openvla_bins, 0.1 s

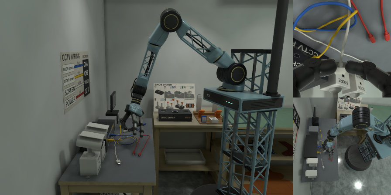R -119 206 1413, -27 94 -19, 74 7 -67, 13, tips 0 -21 159, 30 95 176, 0 15 161, -30 95 176. Camera 611, 1 -98 -21

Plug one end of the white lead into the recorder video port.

126 128 141 129 146 133 0 128 128 128 128 128 128 128 128 128 128 128 128
